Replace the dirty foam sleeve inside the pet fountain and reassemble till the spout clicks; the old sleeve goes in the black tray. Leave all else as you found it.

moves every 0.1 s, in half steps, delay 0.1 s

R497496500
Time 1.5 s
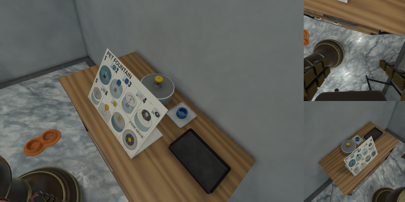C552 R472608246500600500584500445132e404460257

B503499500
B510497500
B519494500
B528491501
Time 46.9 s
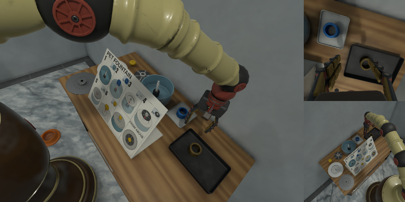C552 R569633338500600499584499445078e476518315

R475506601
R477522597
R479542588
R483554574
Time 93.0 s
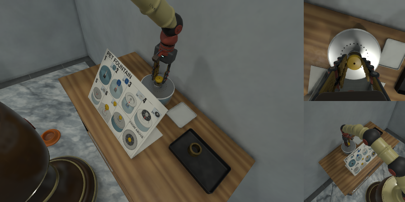C552 R528631397500600500584500446041e455505346

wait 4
R497498497500500500540
R497500497500500500540
R497500497500500500540
R499500498500500500540
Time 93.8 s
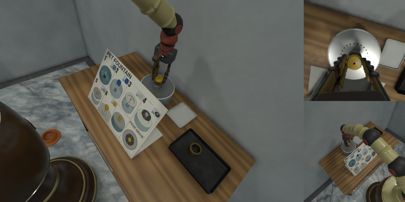C552 R528631397500600500584500446041e455505346

R497498500500500500540
R497494500500500500540
R496494498500500500534
R496494498
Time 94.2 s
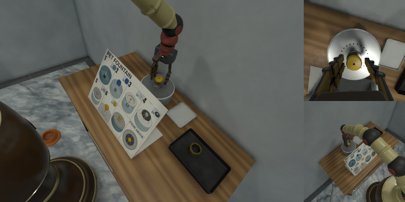C552 R528631397500600500584500446069e455505346

R496492498
R497486500
R497474500
R497460500
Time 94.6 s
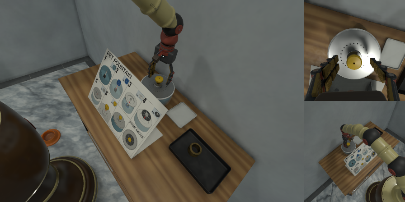C552 R528630397500600500584500446090e455504345

R497440500
R496422498
R497410500
R497412500
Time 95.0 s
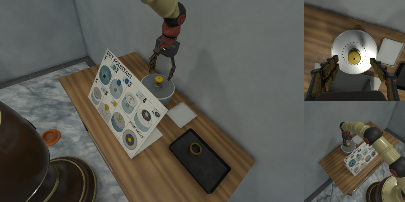C552 R528615397500600500584500446090e451496343

R497426500500500500500
R499444498
R499470498
R497486500
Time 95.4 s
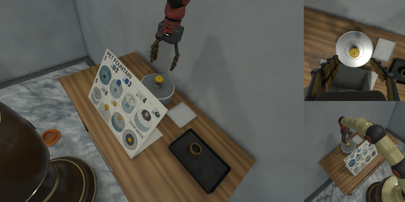C552 R528604397500600500584500446090e449490342

hold
hold
R496496498
hold
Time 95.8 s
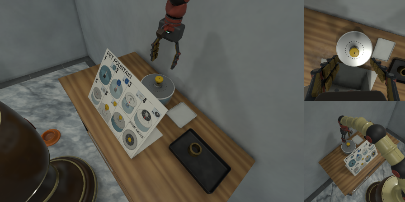C552 R528604397500600500584500446090e449490342

R495496497
hold
hold
hold
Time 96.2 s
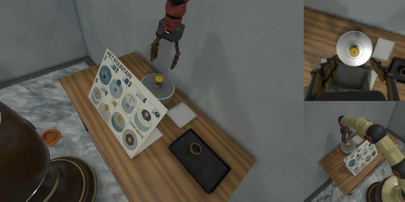C552 R528604397500600500584500446090e449490341

hold
hold
hold
hold
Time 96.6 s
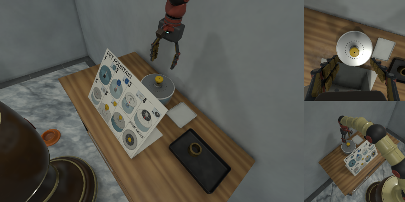C552 R528604397500600500584500446090e449490341

hold
hold
hold
hold
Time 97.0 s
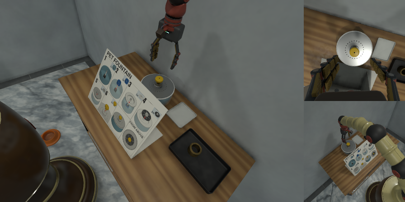C552 R528604397500600500584500446090e449490341

done
